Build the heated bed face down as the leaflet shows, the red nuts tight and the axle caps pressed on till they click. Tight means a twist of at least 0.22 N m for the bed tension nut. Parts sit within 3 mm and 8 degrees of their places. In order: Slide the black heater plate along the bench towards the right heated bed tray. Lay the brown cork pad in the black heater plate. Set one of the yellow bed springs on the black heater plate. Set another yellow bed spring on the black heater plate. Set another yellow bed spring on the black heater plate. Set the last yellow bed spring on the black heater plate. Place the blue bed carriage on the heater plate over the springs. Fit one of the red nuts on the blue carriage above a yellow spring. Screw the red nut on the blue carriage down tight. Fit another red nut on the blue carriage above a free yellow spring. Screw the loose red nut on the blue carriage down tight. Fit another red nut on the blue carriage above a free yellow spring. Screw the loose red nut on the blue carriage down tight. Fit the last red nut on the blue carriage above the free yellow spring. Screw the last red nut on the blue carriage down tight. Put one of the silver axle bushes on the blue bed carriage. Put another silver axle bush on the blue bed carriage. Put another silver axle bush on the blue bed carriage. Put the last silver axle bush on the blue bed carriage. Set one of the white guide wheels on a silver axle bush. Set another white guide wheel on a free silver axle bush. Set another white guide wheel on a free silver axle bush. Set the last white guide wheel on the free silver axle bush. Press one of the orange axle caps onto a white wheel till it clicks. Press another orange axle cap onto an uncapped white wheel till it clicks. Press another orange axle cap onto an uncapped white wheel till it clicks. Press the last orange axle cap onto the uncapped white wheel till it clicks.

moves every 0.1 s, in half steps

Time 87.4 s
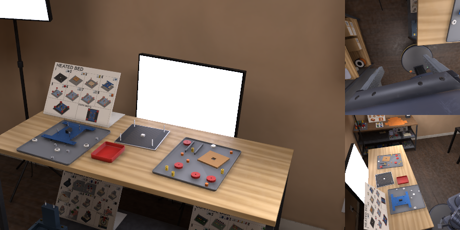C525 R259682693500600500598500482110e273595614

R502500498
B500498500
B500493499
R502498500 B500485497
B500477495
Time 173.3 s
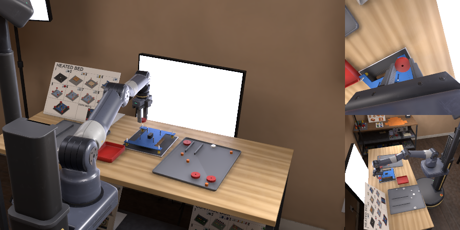C525 R472730724500600500556500583039e448661643

R500510500
hold
hold
R500498496500498500500
hold
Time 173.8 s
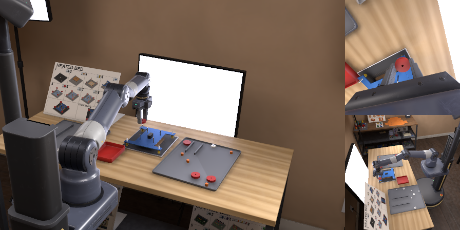C525 R472731724500600500555500584039e448662643

hold
hold
hold
hold
R502498496
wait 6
R500500498
R500504498
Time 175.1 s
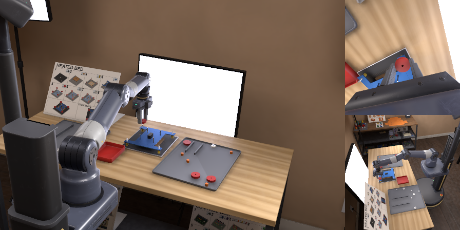C525 R472731723500600500555500583039e448662643

R500508498
R500510498
R500510496
R500510496
R500510498
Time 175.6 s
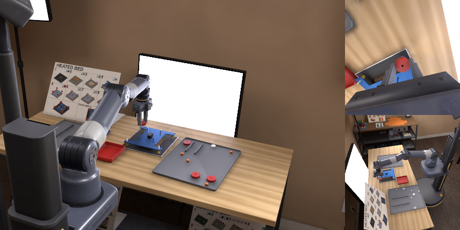C525 R472734723500600500555500583039e448663643

R500510498
R500508498
R500508498
R500508498
R500504498
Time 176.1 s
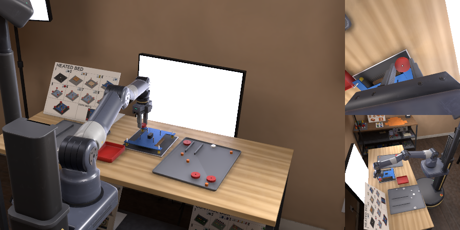C525 R472737723500600500555500583039e448664643

hold
hold
R500502498500544500500
R500502498500586500500
R500502498500600500500
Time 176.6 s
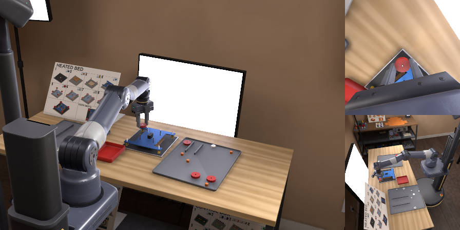C525 R472737723500600500584500555039e448665643

R500502498500600500500
R500502498500602500500
R500502498500604500500
R500502498500602500500
R500502498500602500500
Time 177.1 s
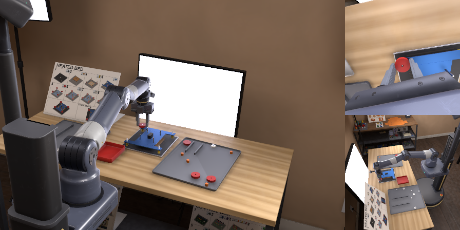C525 R472737723500600500593500464039e448665643

R500502498500604500500
R500502498500604500500
R500502498500604500500
R500500498500602500500
R500500498500602500500
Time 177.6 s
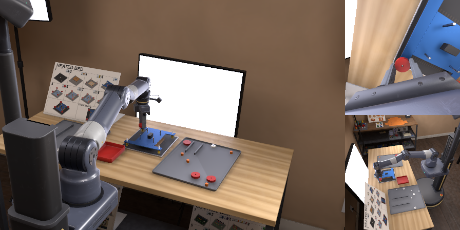C525 R472737723500600500524500403039e448664643

R498500498500602500500
R498500498498602500500
R498500498498602500500
R500500498500602500500
R500500498500602500500
